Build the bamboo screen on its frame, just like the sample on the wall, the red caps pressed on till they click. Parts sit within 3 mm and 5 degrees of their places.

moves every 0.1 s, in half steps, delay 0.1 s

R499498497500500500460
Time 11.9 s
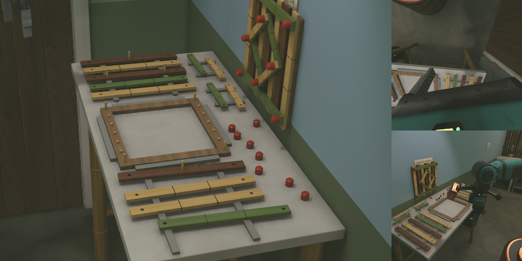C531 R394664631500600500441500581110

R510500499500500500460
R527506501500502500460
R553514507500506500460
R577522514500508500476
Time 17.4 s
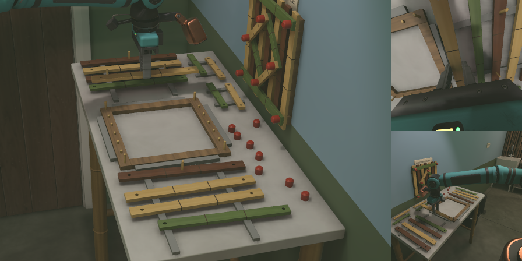C531 R473697639500600500471500596025

R518490436
R513498457
hold
R501496489
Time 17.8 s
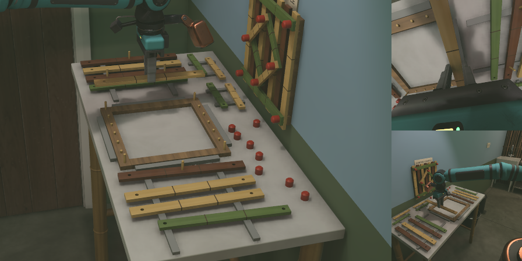C531 R477694627500600500471500596025

hold
hold
hold
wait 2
R498518499
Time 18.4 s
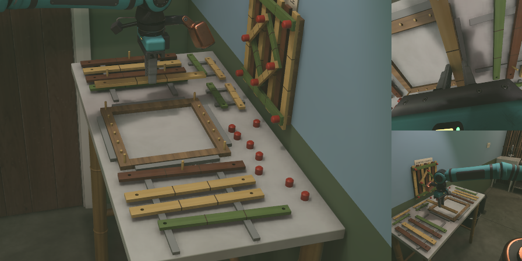C531 R477694625500600500471500596025

R497540501
R497560501
R498564499
R498554499
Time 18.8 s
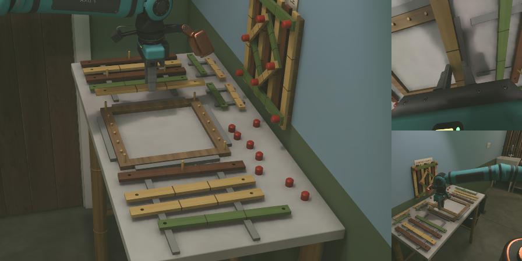C531 R477701626500600500471500596025

R499544497
R500530500
R498524499
R498518499
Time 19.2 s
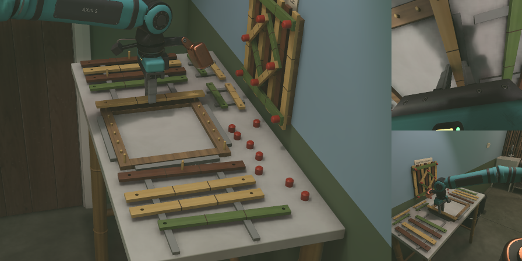C531 R477709626500600500471500596025

R498514499
hold
hold
hold
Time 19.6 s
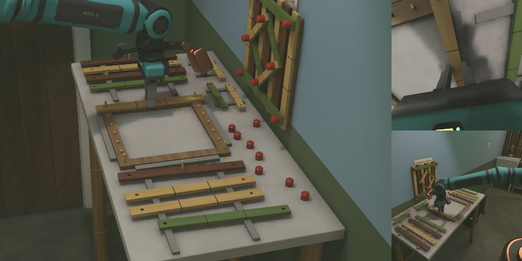C531 R477711626500600500471500596025

hold
R498498499500498500510
R498498499500498500508
hold
hold
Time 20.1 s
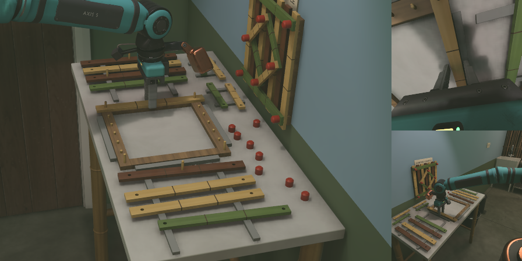C531 R477712626500600500471500596033

R499486497
R499468497
R497446505
R494426519
R484428548
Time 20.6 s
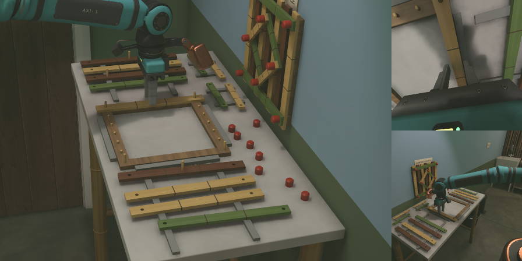C531 R477707626500600500471500596033

R473444584
R464468613
R459486629
R455494631
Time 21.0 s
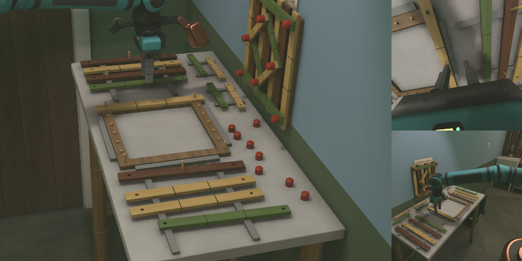C531 R474698638500600500471501596033

R458498630
R456498629
R458498630
R457498632
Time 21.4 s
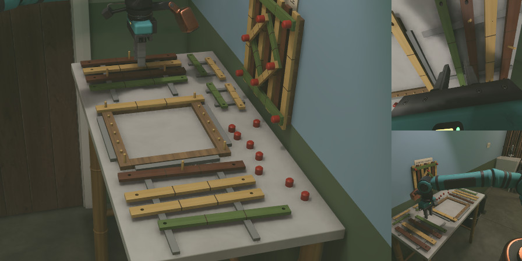C531 R467697660500600499471501596033

R458500630
R462506619
R466514600
R476520571
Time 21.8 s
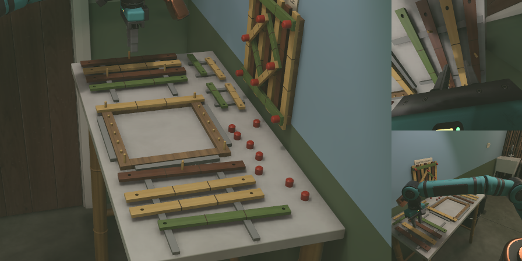C531 R460698683500600499471501596033

R485522542
R494516519
hold
hold
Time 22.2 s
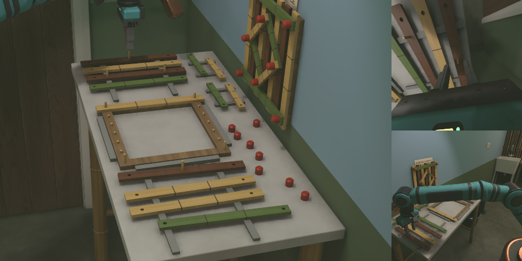C531 R457702693500600499471501596033

R499498497
hold
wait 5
R500510496
R502526497503502499500
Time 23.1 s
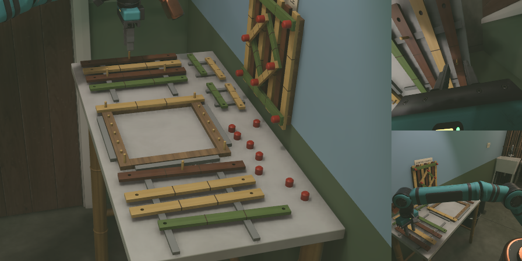C531 R457702693500600499471501596033

R501540498
R501544498
R498540499500500500500
R499532497
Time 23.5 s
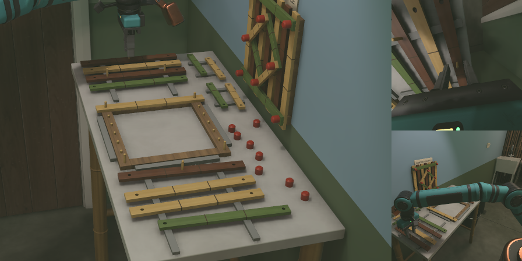C531 R457708693500600500471500596033

R499518497
R499506497
hold
hold
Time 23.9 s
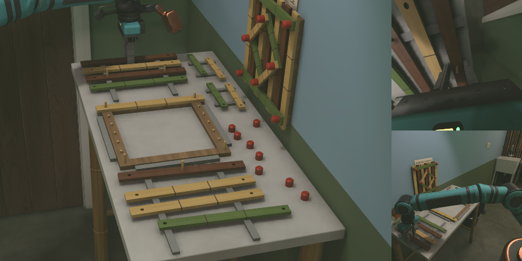C531 R457713693500600500471500596033

R499496497500500500467
hold
hold
hold
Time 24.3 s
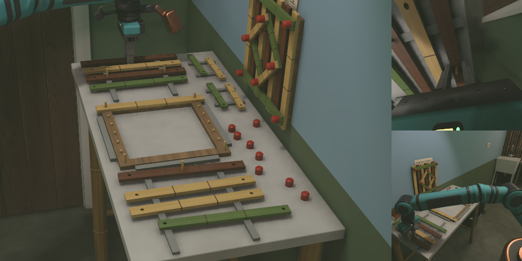C531 R457713693500600500471500596025

R499494497
R499478497
R500458496
R502430488
R508416474
R518424439
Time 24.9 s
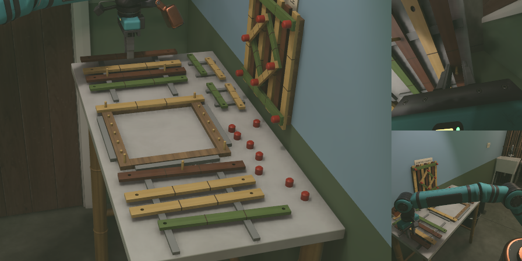C531 R457707693500600500471500596025

R529446404
R538470377
R539486366
R539494366
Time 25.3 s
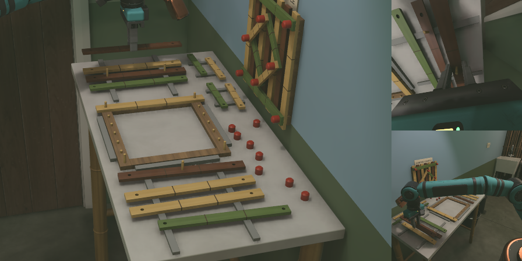C531 R461697680500600500471500596025

R539498366
R540496364
R540498364
R540496364
